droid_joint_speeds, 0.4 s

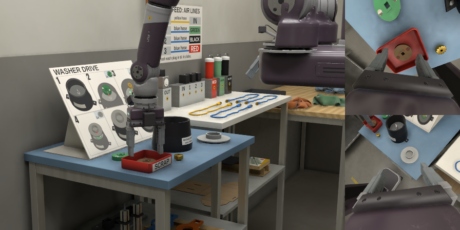R joints 67 15 39 123 65 42 6, 260 -311 226, 47 45 -76, 69 -73 -1, 94. L joints -8 54 29 82 0 15 141, 456 136 46, 0 0 -100, -72 -69 0, 74. Torso joints 870. Camera -158 1285 386, 41 -89 -18, -91 -42 0

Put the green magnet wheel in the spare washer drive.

[0.00, 0.00, 0.00, 0.00, 0.00, 0.00, 0.00, 0.00, -0.08, 0.46, -0.40, -0.68, -0.01, 0.62, -0.42, 0.21, 0.000]
